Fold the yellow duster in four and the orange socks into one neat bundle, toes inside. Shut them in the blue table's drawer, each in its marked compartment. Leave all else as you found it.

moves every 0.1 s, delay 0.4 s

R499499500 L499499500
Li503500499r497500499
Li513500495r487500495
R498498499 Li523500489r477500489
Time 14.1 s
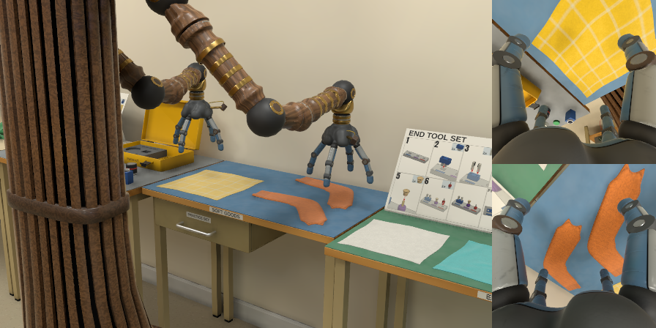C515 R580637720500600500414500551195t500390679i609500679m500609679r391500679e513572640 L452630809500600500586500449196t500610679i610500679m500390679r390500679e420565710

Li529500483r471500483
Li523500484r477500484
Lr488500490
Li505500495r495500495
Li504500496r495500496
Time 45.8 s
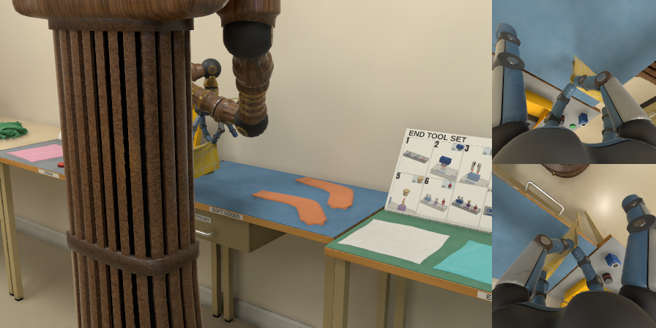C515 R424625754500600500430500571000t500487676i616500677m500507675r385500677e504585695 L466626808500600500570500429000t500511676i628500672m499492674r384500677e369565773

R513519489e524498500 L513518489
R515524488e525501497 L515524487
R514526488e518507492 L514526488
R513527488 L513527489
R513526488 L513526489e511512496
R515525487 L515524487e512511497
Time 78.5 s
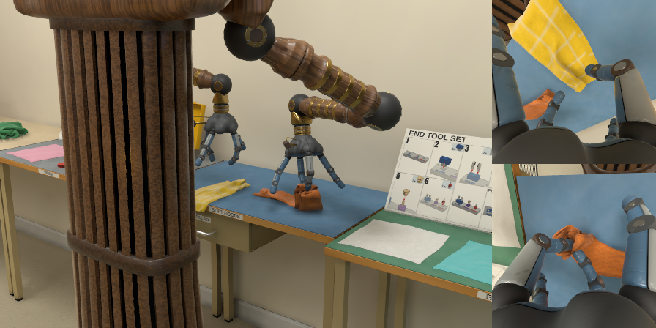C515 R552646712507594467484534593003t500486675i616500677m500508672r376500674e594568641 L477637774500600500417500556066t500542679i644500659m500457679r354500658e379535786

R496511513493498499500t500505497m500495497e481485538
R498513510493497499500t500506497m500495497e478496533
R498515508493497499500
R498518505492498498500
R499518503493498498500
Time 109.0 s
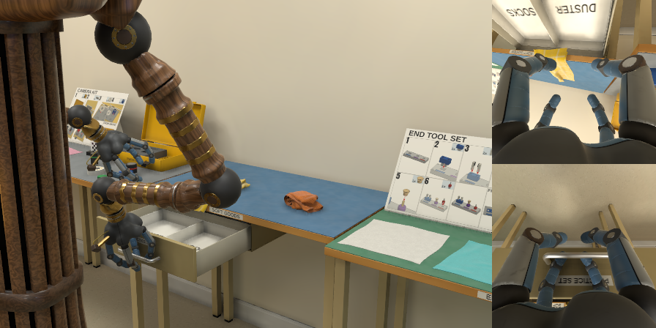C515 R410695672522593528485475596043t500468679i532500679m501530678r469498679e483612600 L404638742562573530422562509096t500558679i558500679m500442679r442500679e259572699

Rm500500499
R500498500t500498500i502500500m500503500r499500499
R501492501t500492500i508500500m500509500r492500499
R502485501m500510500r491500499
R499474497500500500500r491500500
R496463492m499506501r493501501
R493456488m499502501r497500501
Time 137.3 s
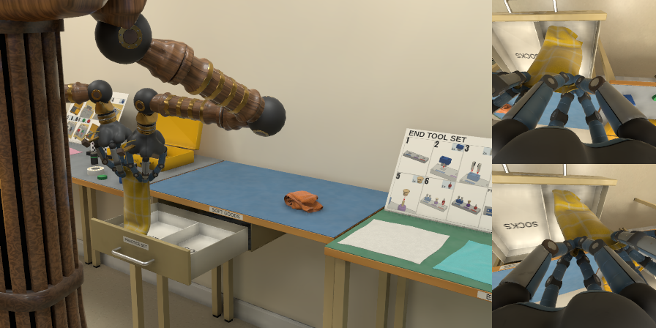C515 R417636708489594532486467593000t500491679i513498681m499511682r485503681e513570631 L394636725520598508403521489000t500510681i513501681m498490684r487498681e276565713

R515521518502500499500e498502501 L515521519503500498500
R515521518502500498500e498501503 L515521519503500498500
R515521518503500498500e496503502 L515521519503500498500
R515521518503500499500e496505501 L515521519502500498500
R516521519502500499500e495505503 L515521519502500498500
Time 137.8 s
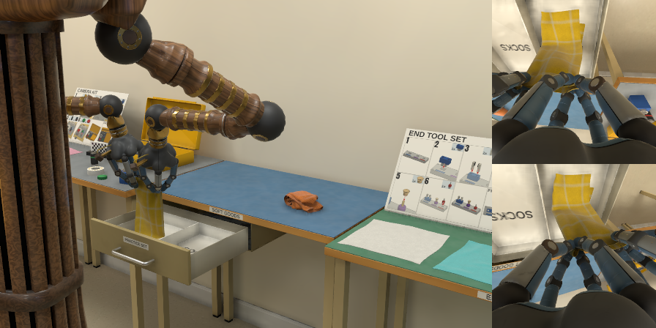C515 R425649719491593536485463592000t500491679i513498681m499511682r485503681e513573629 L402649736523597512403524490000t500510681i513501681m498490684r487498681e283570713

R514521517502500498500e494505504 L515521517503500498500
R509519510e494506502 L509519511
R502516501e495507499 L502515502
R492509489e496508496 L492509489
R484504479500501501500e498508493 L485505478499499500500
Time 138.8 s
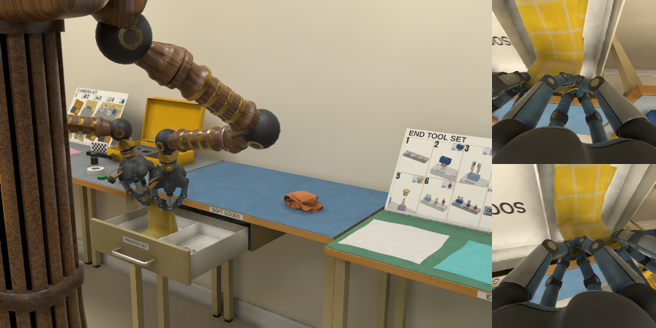C515 R431668726493592539485460590000t500491679i513498681m499511682r485503681e509578628 L409668743525595516404527491000t500510681i513501681m498490684r487498681e292578711

R485519480496500503500 L485519481496500504500e499503497
R488517484497500503500 L488517485497500503500
R491515488498500502500 L491515488497500502500
R493515491498500501500 L494515491
R495514493498500501500t500516490i473502482m501471481r528497483e496503503 L496514493498500501500r528502483
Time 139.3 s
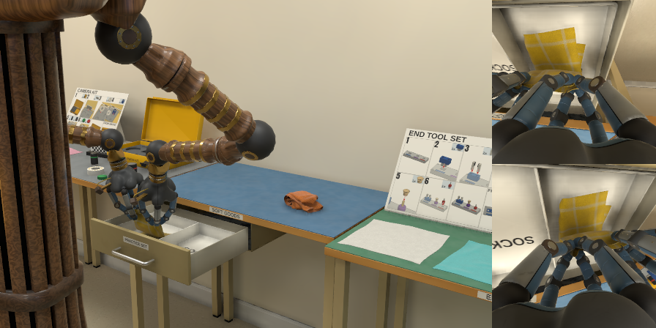C515 R422677713488594533487466593000t500491679i513498681m499511682r485503681e506585624 L399677731520598509403521489000t500510681i513501681m498490684r487498681e286582706

R498508496t500509494i481502487m501480487r520497488e498500504 L497508496t500487491i482499487m502518489r519502487
Rt500493500i498502494m501500495r504497495e499499502 Lt500505498i498499494m502502494r502502495
Rt500487501i510502498m501511497r493497498 L499499499500500501500t500512499i509499498m502491495r489502500
Rt500487501i512502498m502513497r491498498 Lt500515500i510499499m502486498r489502499
Rt500489500i512501500m502514499r489499500 Lt500510500i511500501m502480500
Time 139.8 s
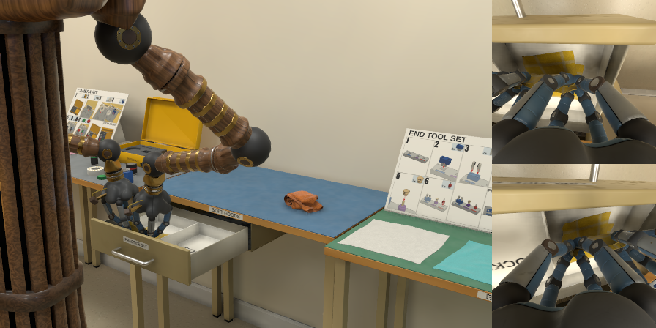C515 R418686708486595529488469594000t500491679i513498681m499511682r485503681e503589622 L395686726517598505402518488001t500511681i513501681m498490684r487498681e285585703

Rt500496500i505500501m501507501r494500501 Lt500503500i505500501m501490500r496500500
Rt500499500m500502501r498500501 Lt500499499m500497499
Li499500500m500502499
Ri499500500r501500500
hold
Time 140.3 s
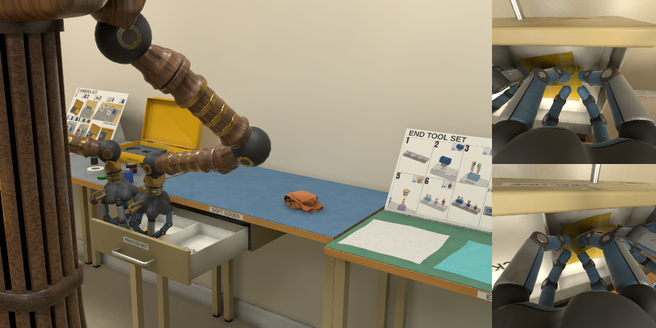C515 R418686708485595529488469594028t500476679i524500678m500524678r476500678e503589622 L395686726516599505402517488030t500525679i524500678m500475680r476500679e286585703

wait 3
R499500500
hold
Rm500499500
hold
hold
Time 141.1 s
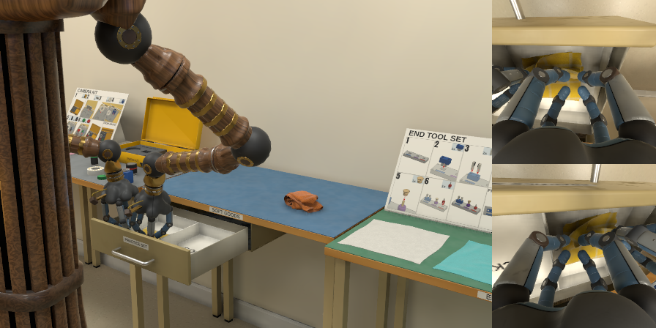C515 R418686708486595529488469594029t500476679i524500679m500524679r476500679e503589622 L395686726517599505402517488028t500523679i524500679m500476679r476500679e286585703

R496499494 L496499494
R492497489 L492497489
R491492489 L492492488
R493485491 L494486491
R497474495499500500500 L497475496
R501464500 L500463500e495485511
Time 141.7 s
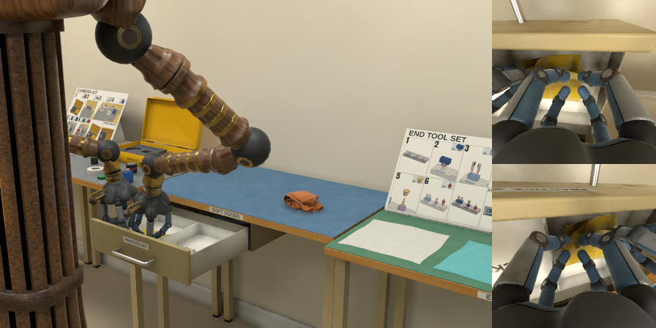C515 R417686707485595529488469594028t500476679i524500679m500524679r476500679e503589622 L394686724516599505402517488028t500523679i524500679m500476679r476500679e285585703

R502457502 L502456502e496481514
R504455501t500497500i502500500m500503500r498500500 L503454500500500500500t500498500i498500500m500502500r504500499e496482512
R518460500498500499500t500492500i508500500m500508500r492500500 L507459491504500497500t500496500i495500500m500504500r506500499e495490505
R533468499496500497500t500487500i513500500m500514500r487500500 L511467483508500495500t500496500m500504500
R540472498495501496500t500484499i517500500m500517500r483500500e523470500 L512472481509500494500t500496500i495500500m500505500r505500500
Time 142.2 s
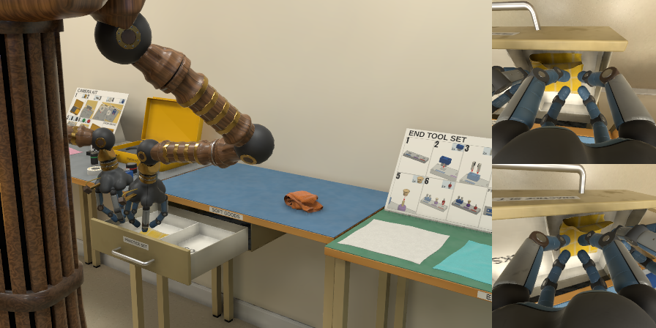C515 R415673704486595529488470594028t500476679i524500679m500524679r476500679e505587621 L392672722517598505402517488028t500523679i524500679m500476679r476500679e279581703

R541472498495501496500t500483499i518500500m500518500r482500500 L511476482508500494500t500496500i495500500m500505500r504500500
R542474499495501496500t500483500i519500500m500519500r481500500 L508481486507500496500t500496500i495500500m500505500r504500500
R543476499495500496500t500483500i519500500m500519500r481500500 L506486490505500497500t500496500i495500500m500505500r505500500
R545480501496500497500t500483500i519500500m500519500r481500500e518472493 L504493494t500496500i494500500m500505500r505500500
R546485503496499497500t500482500i518500500m500518500r481500500 Lt500495500i494500500m500505500r505500500
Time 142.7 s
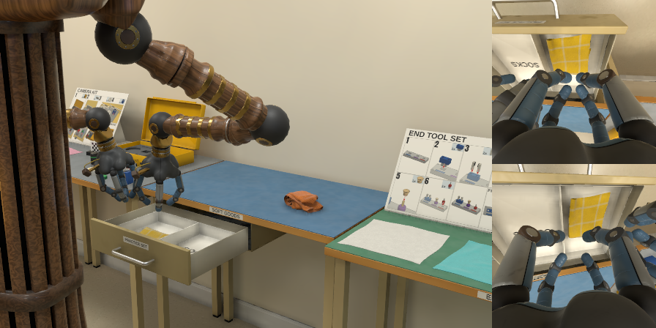C515 R429653704490597524487475596059t500460679i538500679m500539678r462500679e515575622 L397653716524596516404526491019t500518679i519500679m500481679r482500679e276577705

R548491506497496498500t500482500i518500500m500518500r482500500 Lt500495500i494500500m500506500r505500500
R548496507497494498500t500483500i518500500m500518500r482500500 Lt500495500i493500499m500506500r506500500
R548499507497495498500t500484500i517500500m500517500r483500500 L499499499t500494499m500507499r506500499
R547499508498495499500e508483495 Lt500495497i492500496m500508496r507500496
R548500508498495499500e508483495 Lt500493497i490500495m500510495r509500495
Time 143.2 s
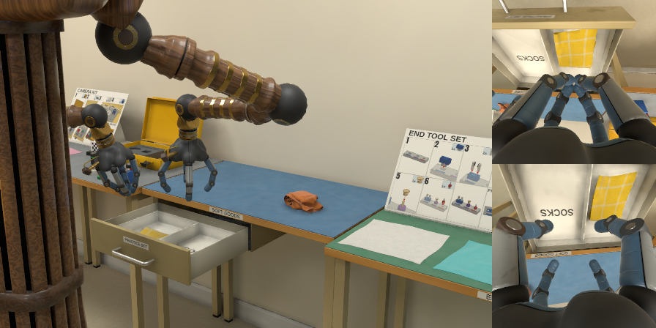C515 R454643704495599516484483597115t500432679i567500679m500567679r433500679e526560617 L399648713528594522405530492006t500513679i512500680m500487680r488500680e276578704

R547500508498495498500 Li490500495
R547500508498495498500 Lt500493497i490500495r509500496
R547500508498495499500
R548500508498496498500e502491503 Lt500494496i491500495
R547500508498496498500e501490506 Lr509500495
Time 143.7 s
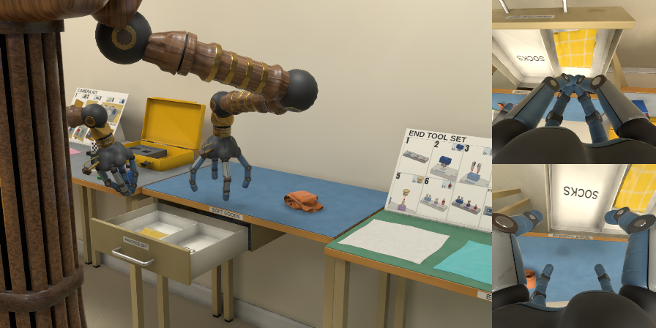C515 R481643709496599511474489596153t500413679i586500679m500586679r414500679e532550612 L399648713528594521405530492003t500511680i511500681m500489681r489500680e276578704

R546500509499495498500e500493507 Lm499509495
R547500508499495498500e499495508 Li491499495r508499495
R547499508498495498500e498495510 Lt500494497
R547499508498495498500e496498515 Li492499495
R546500508498495498500e495499516 Lt500495497m500508495
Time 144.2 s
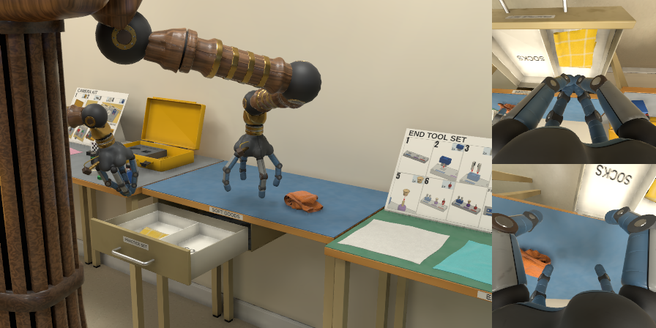C515 R508643713497600506464493593153t500413679i586500679m500586679r414500679e534545611 L399648713528594521405530492003t500511680i511500681m500488681r489500681e276578704

R544500508499495498500e494500517 Lr508500496
R537499506499497498500e494499516
R527499504499498498500e494500515 Li492499496
R519499503499498498500e494502513 Lr507500496
R513499502e495502511
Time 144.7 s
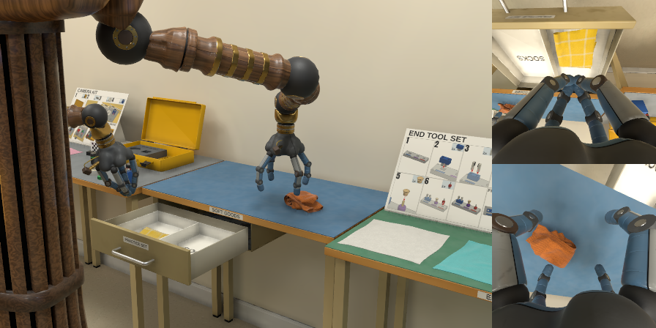C515 R535644718498600502455498589153t500413679i586500679m500586679r414500679e533542616 L399648713528594521405530492003t500511680i511499681m500488681r489500680e276578704

R506499501500499499500e497500508
Lm499508496
R499499499 Lt500496497i493499496
hold
R499501500i501500500 Lm499507496
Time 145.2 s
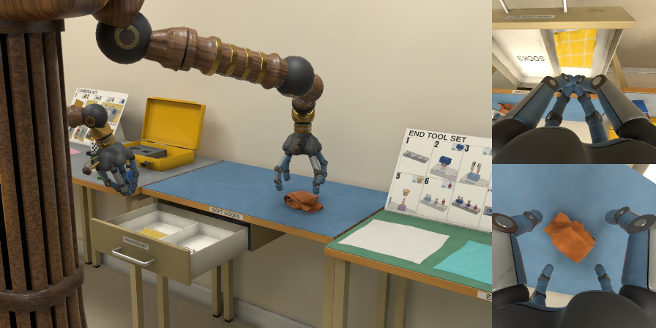C515 R548644720499600500451500587153t500413679i586500679m500586679r414500679e531542622 L399648713528594521405530492003t500511680i511499681m500488680r489500680e276578704

R501511504500502500500t500498500i503500500m500503500r497500500
R504521508500504500500
R503525510500504499500t500498500 Li493500496r506500496
R503523508501504499500
R501518505
R500514501
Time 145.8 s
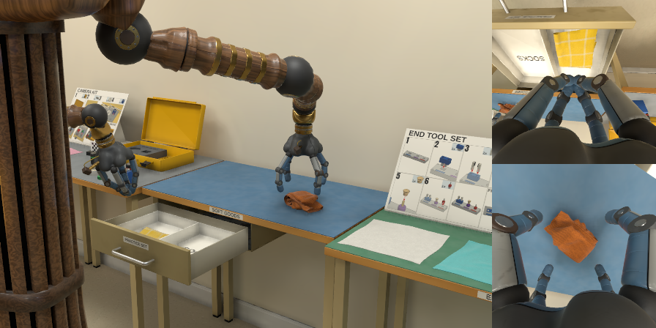C515 R549646721500600500452500588154t500413679i587500679m500587679r413500679e530543624 L399648712528594521405530492004t500511679i511499680m500488680r489500680e276578704

R500513500e491507512 Li494499496
R499513500 Lm500506496
R498507500 Lt500496498
R498502499
hold
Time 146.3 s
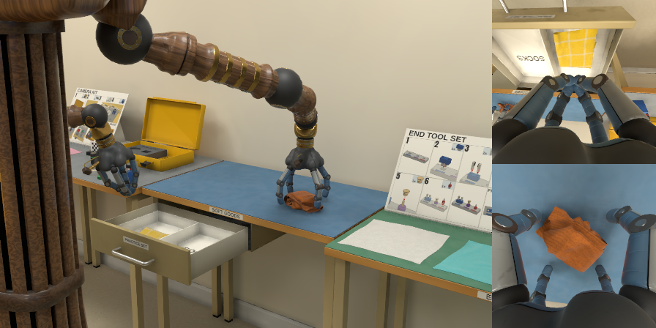C515 R551659725500600500456500590158t500411679i589500679m500589679r411500679e524551630 L399648713528594521405530492004t500511679i511500680m499488680r489500680e276578704

Rt500503500i498500500m500497500r503500500 Lr506500497
R499499499t500504500i497500500m500496500r504500500
Rt500508501i491500501m500491501r509500501
Rt500510500i485500501m500486501r515500501 Lt500497498i494500497
Ri487500501m500490501r512500501
Rt500508500i486500500m500489500r513500500 Lm499506497r505500497
Rt500505500i491500500r507500500
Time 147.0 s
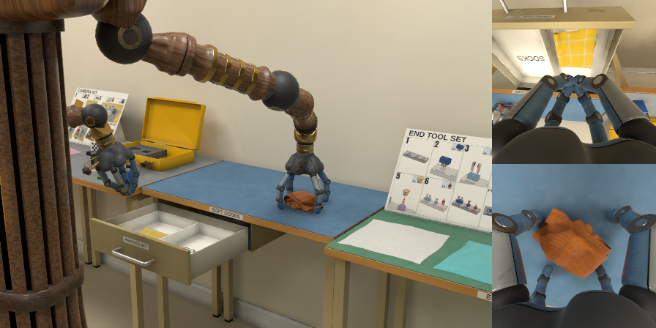C515 R551663725500600500456500590154t500413679i589500679m500587679r412500679e522553632 L399648712528594521405530492004t500511679i511499680m500488680r489500679e276578704

Rt500508500i488500499m500490499r511500499 Lt500497498
Ri492500499m500495499r507500499
Rt500497500i502500500m500506500r497500500
Ri507500500r492500500 Lt500502500i501500500m500499500r499500500
Ri508500500m500509500r491500500 Lt500499500i499499500m500502500r501500500
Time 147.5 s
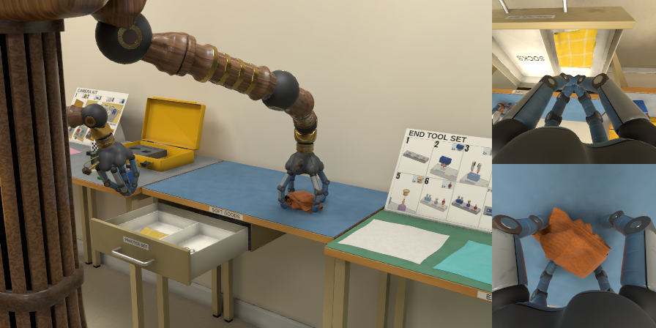C515 R551662725500600500456500590126t500426679i575500679m500571680r426500679e522553632 L399648712528594521405530492004t500511679i511500680m500488680r489500679e276578704

Ri507500500m499506500r493500500 Lt500499499m500502499
Ri505500500r499500500 Li498499499
Rt500503500i499500500m500498500r503500500 Lt500498499m500503499r503500499
Rt500502500i497500500 Lt500499500m500503499
Rt500505500i491500500m500491500r508500500
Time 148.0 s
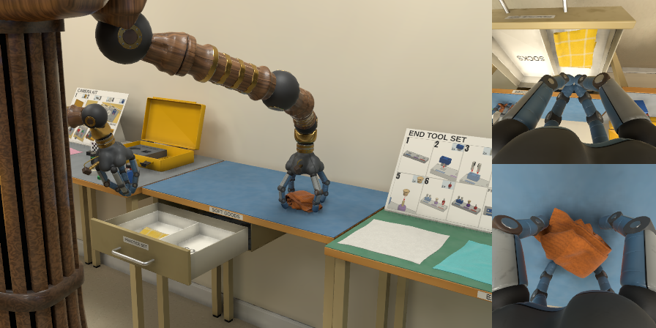C515 R551662725500600500456500590128t500425679i574500679m500573679r425500679e522553632 L399648712528594521405530492007t500513679i512500680m500487680r487500680e276578704

Rt500509499i484500499m500485499r515500499 Lt500498499r503499499
Rt500511499i481500499m500483499r517500499
Rt500497500i503500500m500503500r498500500 Li497499499m500504498
Ri511500501m500510500 Li501499499r500499499
Ri515500501m500513500r490500501
Ri511500501m500508500r493500501
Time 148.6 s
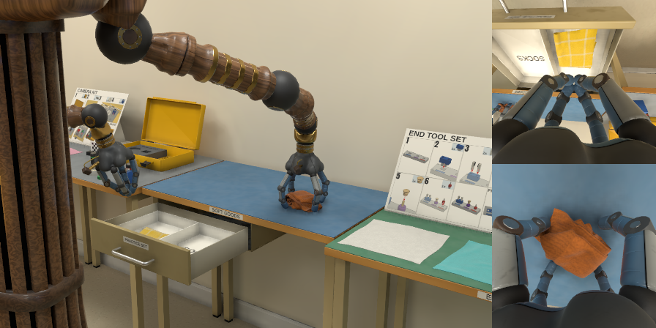C515 R551663725500600501456500590118t500431679i569500678m500569679r431500679e522553632 L399648713528594521405530492006t500513679i512499680m500487680r488500680e276578704

Ri509500500m500501500 Lt500501499i497499498m499503497r503499498
Rt500503500i499500500m500497500r501500500 Lt500496495i489499493m499511492r512499492
Ri496500500m500495500r502500500 Lt500490492i481499488m499519487r519499487
Rt500503500m500495500r503500500
Ri495500500 Lt500498498i493498496m500508495r508499495
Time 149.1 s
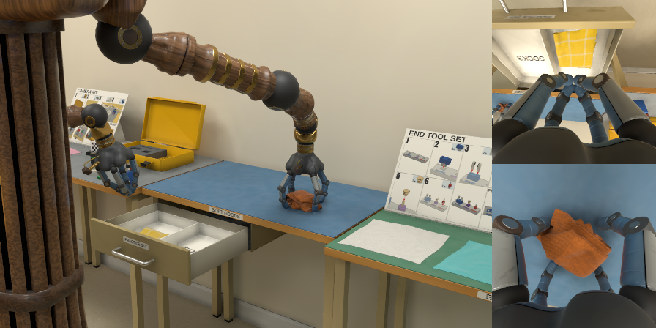C515 R551662725500600500456500590126t500428679i572500679m500574679r430500679e522553632 L399648712528594521405530492005t500512679i513499680m500488680r487500680e276578704

Ri495500500 Lt500502501i499499500m500502499r502499499
Rt500501500i499500500r502500500
Rt500505500i494500500m500494500r507500500 Li498499499r502500499
Rt500508499i489500499m500488499r512500499 Lm501503498
Rt500512498i483500498m500483497r518500497
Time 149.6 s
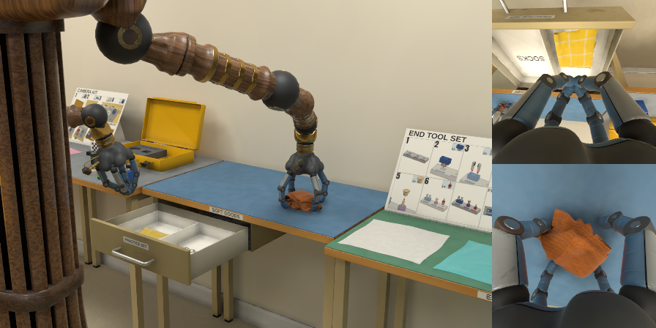C515 R551662725500600500456500590118t500431679i572500679m500569679r429500679e522553632 L399648713528594521405530492004t500512676i511499678m500489678r489500678e276578704

Rt500511498i484500498m500485497r516500497 Lt500499500
Rt500509499i489500499m500489499r511500499
Ri495500500m500495500r504500500 Lr503499498
Rt500503501m500499501r501500501
Rt500500501i501500501m500502501r498500501
Rt500496501i503500501m500506502r495500501
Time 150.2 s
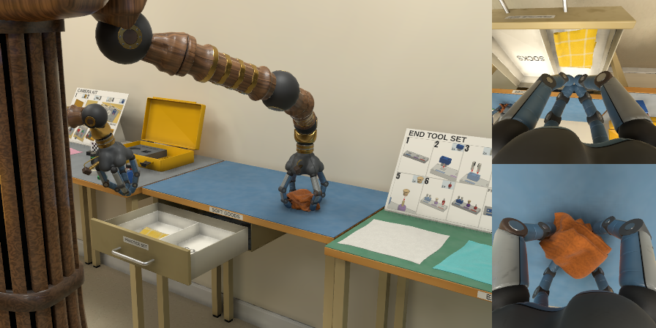C515 R551663725500600500456500590090t500444677i557500677m500553676r446500677e522553632 L399648713528594521405530492006t500513677i512499678m500488678r488500678e276578704

Rt500494501i504500502m500508502r494500502
Ri504500501r495500501
Ri504500501m500504501
Rt500502500i500500501m500499500r501500500
Rt500504499i495500499m500495499r505500499
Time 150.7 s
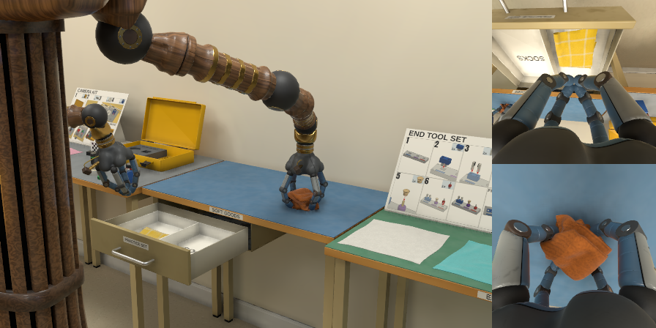C515 R551663725500600500456500590084t500447678i554500678m500551677r448500678e522553632 L399648712528594521405530492006t500513677i512499678m500488678r488500678e276578704

Rt500507499i489500498m500489498r512500498
Rt500510497i484500496m500484496r516500496 Lr504499498
Rt500508498m500488497r512500497
Rt500508499i490500498m500490498r510500498
Ri495500500m500495500r504500500
Rt500506499i494500499m500494499r506500499
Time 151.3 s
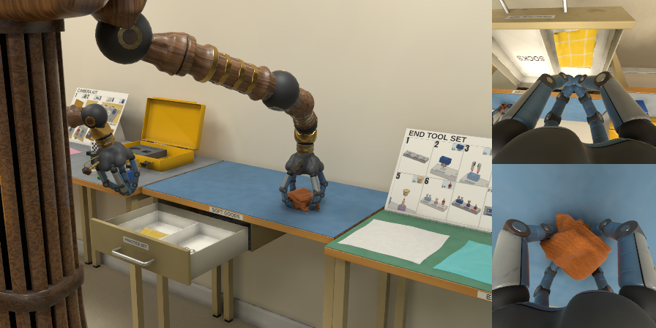C515 R551663725500600500456500590086t500447678i552500678m500552678r449500678e522553632 L399648712528594521405530492006t500513677i512499678m500488678r488500678e276578704

Rt500505500i495500500m500495500r504500500
Rt500506499i493500499m500494499r506500499
Rt500505499i494500499m500494499r506500499
Rt500505499i493500499m500494499r506500499
hold
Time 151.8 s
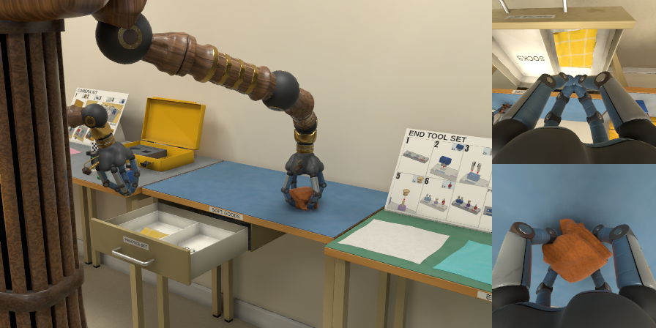C515 R551663725500600500456500590061t500458676i538500675m500538675r463500675e522553632 L399648712528594521405530492006t500513677i512499678m500488678r488500678e276578704

Rt500502501i498500501m500498501r502500501
Rt500500502i502500502m500501502r499500502
Rt500499502i503500502m500503502r497500502
hold
Ri502500502r498500502
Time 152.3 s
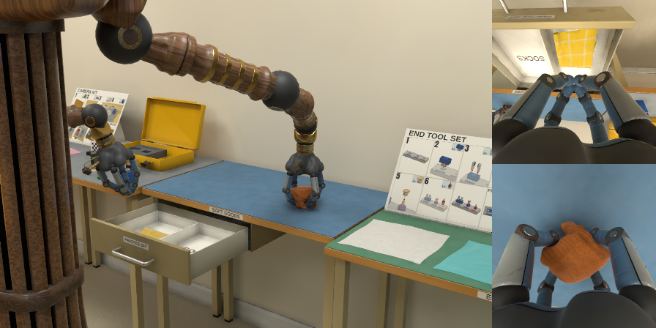C515 R551663725500600500456500590046t500465675i529500675m500530675r470500674e522553632 L399648713528594521405530492006t500513677i512499678m500488678r488500678e276578704

Rt500499500i502500501m500502501r498500501
Rt500499501i502500501r498500501
Ri503500501
Rm500502501
Rr499500501
hold
R498495499
R496487498
R495481497
R494478497
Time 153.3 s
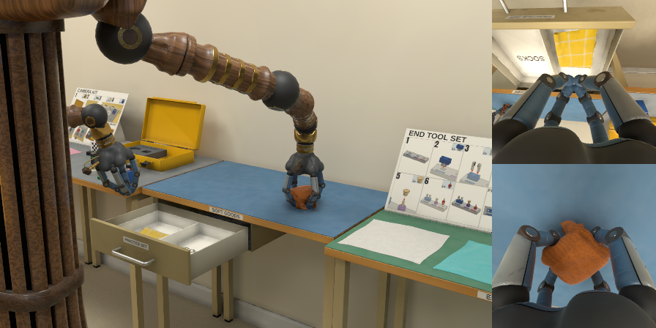C515 R551663725500600500456500590053t500463678i534500678m500536678r465500678e522553632 L399648712528594521405530492006t500513677i512499678m500488678r488500678e276578704

R494477497
R494477497e506486500 Lr504498498
R494479497e505487500
R495480498
R495486498
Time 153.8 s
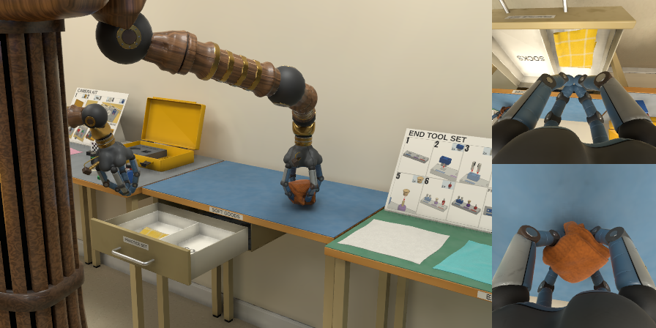C515 R549655724501600501456500590054t500463679i535500678m500536678r464500679e525549628 L399648712528594521405530492006t500513677i512499678m500488678r488500678e276578704

R498492498
R499497499
hold
hold
hold
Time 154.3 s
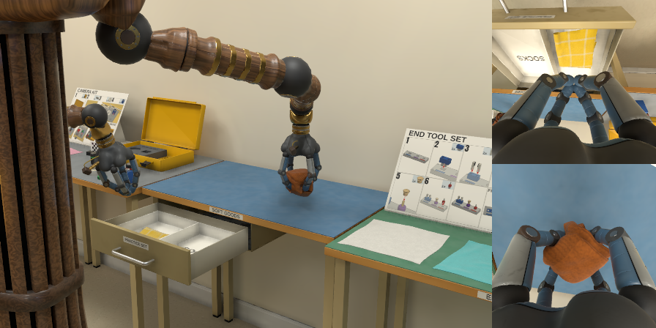C515 R547646723500600501456500590054t500463679i535500678m500536678r464500679e529543625 L399648712528594521405530492006t500513677i512499678m500488678r488499678e276578704

hold
R498498499
hold
hold
hold
hold
hold
hold
hold
hold
hold
hold
hold
hold
hold
hold
hold
hold
hold
hold
hold
hold
Li497499498
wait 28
R486498495500502500500
R473497491500503500500
R463497487500504500500
R456497484500505500500e505499489
R452498482499506500500e504498490
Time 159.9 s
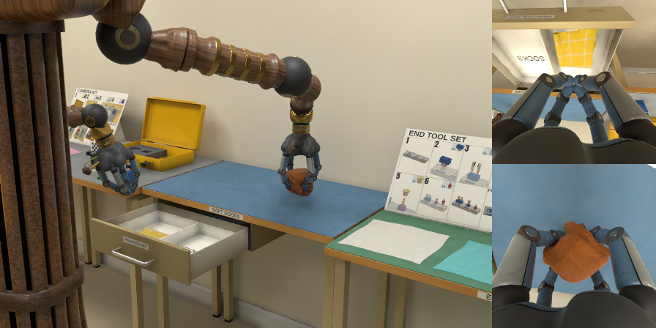C515 R547645724500600500456500590054t500463679i535500678m500536678r464500679e529543625 L399648712528594521405530492006t500513677i512499678m500488678r488499678e276578704

R451498482499506501500e502502493 Li496498499
R450499483500505501500e501504494
R450499483500505501500e500505496
R451500483499506501500e499506498
R451502483499506501500e497509502 Li497499498
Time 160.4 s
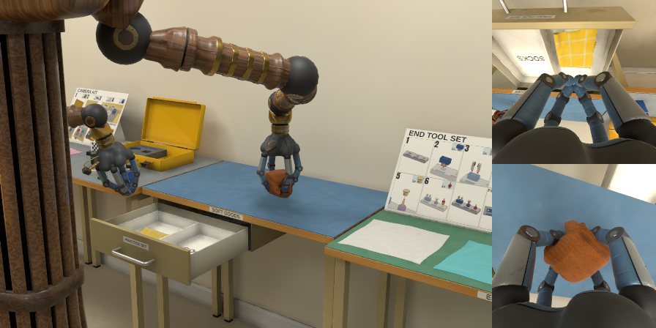C515 R527645716501600500465500594054t500463679i535500678m500536678r464500679e533542616 L399648712528594521405530492006t500513677i512499678m500488678r488499678e275578704

R450505484499505501500e496511503
R451508485500504500500e494513507
R452513486e492515509
R453516486e490518511
R454519487499500501500e488520513
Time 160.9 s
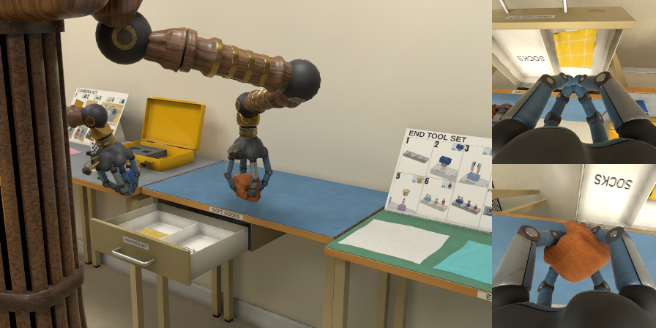C515 R500645707500600500475500597054t500463679i535500678m500536678r464500679e533544613 L399648712528594521405530492006t500513677i512499679m500487678r488499678e276578704

R455523488e487522513
R459526489
R465529490
R473531492
R482532495
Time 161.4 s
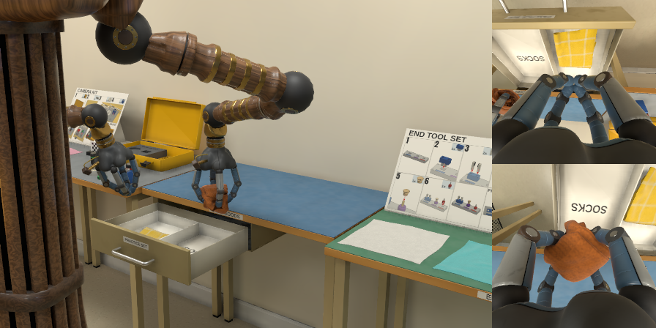C515 R473653700500600500479500598054t500463679i535500678m500536678r464500679e529553617 L399648712528594521405530492006t500513677i512499678m500487678r488499678e276578704

R491534497e488518504
R497535498e489516503
R499531499e490515502
R499525499e491513501
R499521499e492511501
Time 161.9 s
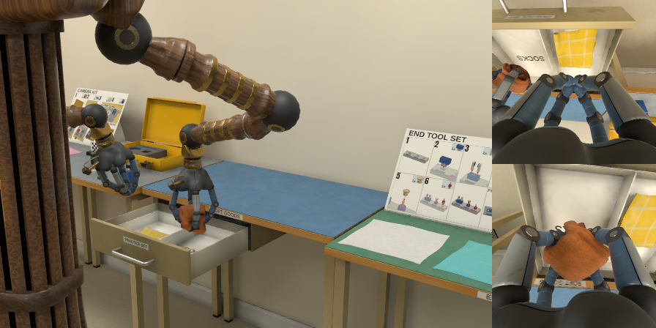C515 R456670695500600499479501598054t500463679i535500678m500536678r464500679e521566621 L399648713528594521405530492006t500513677i512499678m500487678r488499678e276578704

R500519499e493509501
R500518499
R500516499t500499500i501500500r499500500
R500509499t500492501i509500501m500508501r492500501
Rt500479501i522500501m500522501r478500501 Lr505499498
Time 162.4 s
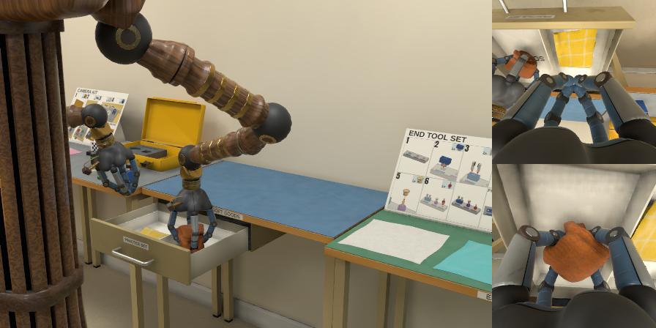C515 R455687695500600499479501598054t500463679i535500678m500536678r464500679e516574622 L399648713528594521405530492006t500513677i512499678m500487678r488499678e276578704

Rt500474500i530500500m500530500r470500500 Lm500503498
Rt500478500i525500500m500525500r475500500
Rt500488499
Lr504499498
hold
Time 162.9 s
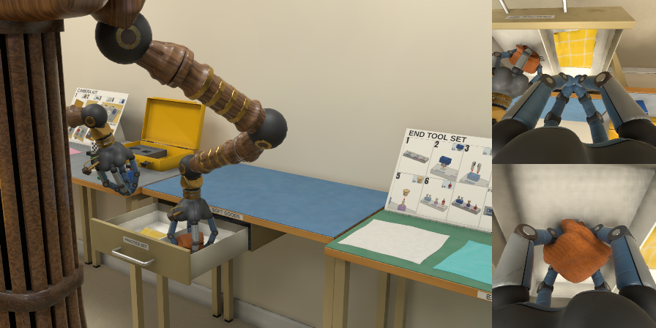C515 R456694695500600500479500598071t500454680i544500679m500544679r456500679e514577622 L399648713528594521405530492006t500513677i512499678m500487678r488499678e276578704

Lm500504498
R499492499r500500499
R499483499
R500480500
R500480500
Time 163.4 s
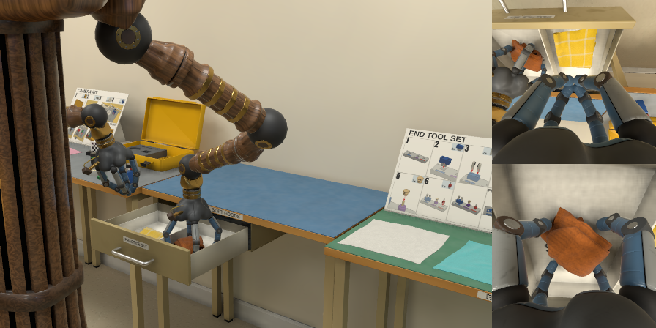C515 R456694695500600500479500598118t500432679i569500679m500569679r432500679e514577622 L399648713528594521405530492006t500513677i512499678m500487678r489499678e276578704

R500475499e508487503
R500468499
R499459500
R500453498
R504452493e515475496
